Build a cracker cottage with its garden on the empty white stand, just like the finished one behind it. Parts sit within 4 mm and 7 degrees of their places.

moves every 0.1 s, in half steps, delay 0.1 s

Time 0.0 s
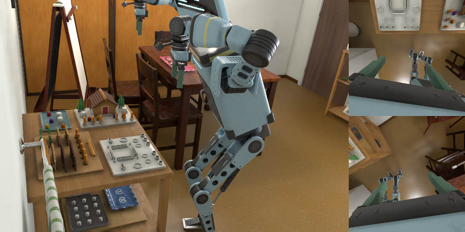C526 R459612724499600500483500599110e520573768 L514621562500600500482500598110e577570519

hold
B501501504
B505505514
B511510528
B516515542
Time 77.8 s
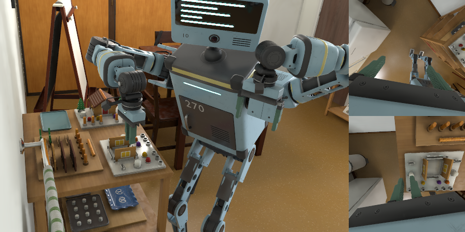C526 R476657501499600500443500582018e438597568 L576621483500600500419500559110e651570496

hold
hold
hold
R492500499500494500500
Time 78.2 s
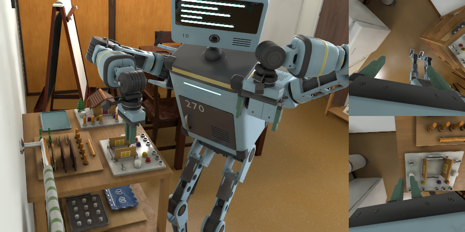C526 R476657501499600500443500582018e438597568 L576621483500600500419500559110e651570495

R478500501500488500500
R454500502500474500500
R432500503500460500500
R410500504500448498500
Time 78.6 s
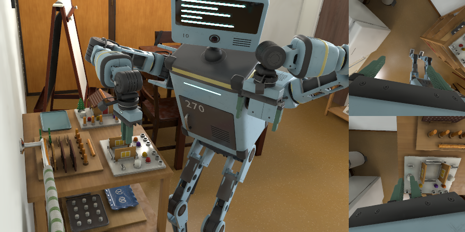C526 R471657501499600500435499576018e436599570 L576621483500600500419500559110e651570495

R394502504500438498500e474516534
R381502504500430500500
R377500504500428500500
R379500504500428500500
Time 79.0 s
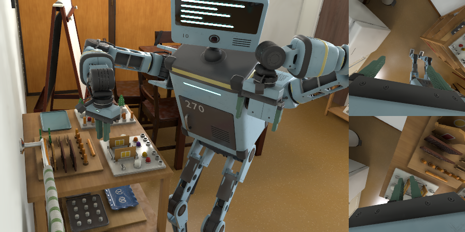C526 R449657502500600500409500541018e430602577 L576621483500600500419500559110e651570495

R379502504498426500500
R385508503498430500500e495512505
R394516504500436500500
R415522501500448500500
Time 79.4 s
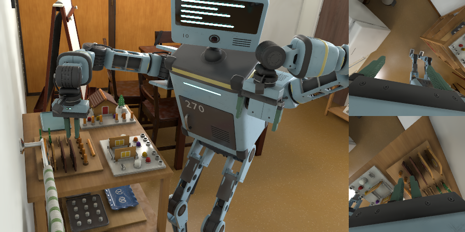C526 R424658502500600500401500490018e428607580 L576621483500600500419500559110e651570495

R439530500500460500500
R464522499498476502500
R482516498498488502500
hold
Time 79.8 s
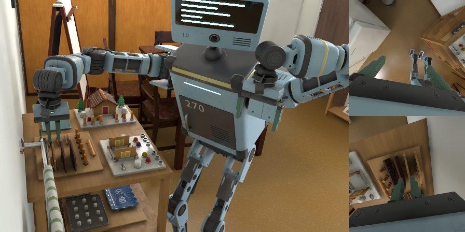C526 R409662503500600500408500461018e428611578 L575621483500600500419500559110e651570495

R498502500500498500500
R500500500
hold
hold
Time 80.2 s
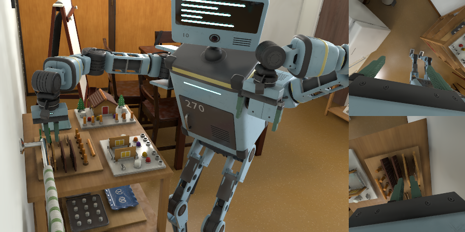C526 R408663503500600500409500459018e428611578 L576621483500600500419500559110e651570495

R500504500500500502500
R498510500
R496522501500500502500
R498532500
R500538500
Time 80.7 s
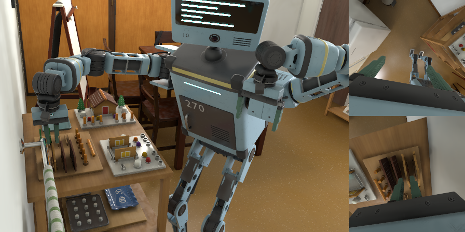C526 R408666503499600500409499459018e428612578 L576621483500600500419500559110e651570495

R500536498
R500524500
R500508500
hold
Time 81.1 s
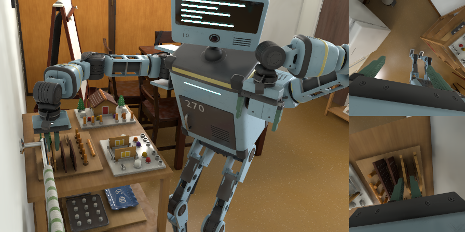C526 R408673503499600500409499459018e427616578 L576621483500600500419500559110e651570495

R500500500500500500490
hold
hold
hold
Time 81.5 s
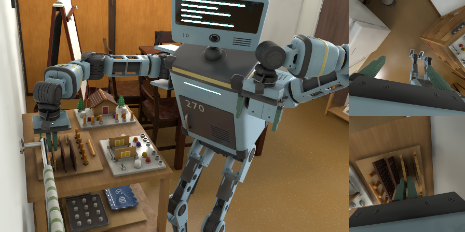C526 R408673503499600500409499459006e427616578 L576621483500600500419500559110e651570495

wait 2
R500494500
R500488500
R500480500e502484498
R502472500
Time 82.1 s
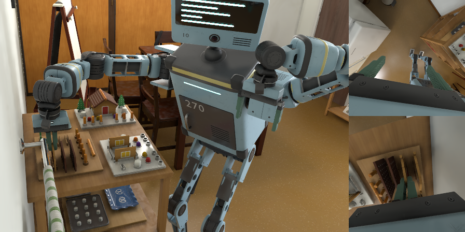C526 R408671503499600500409499459006e427615578 L576621483500600500419500559110e651570495

R502450500
R502434500
R508424503
R522434511
